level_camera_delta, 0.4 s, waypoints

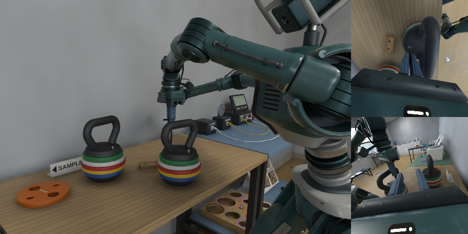R -45 148 1090, -36 1 -93, -93 0 36, 34. L -10 207 913, 2 100 -1, 40 -2 -92, 6. Base. Camera 412, 1 20 98, 100 -3 0

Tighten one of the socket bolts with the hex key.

R500500500500499500500 L501500500498412501494 B500500500
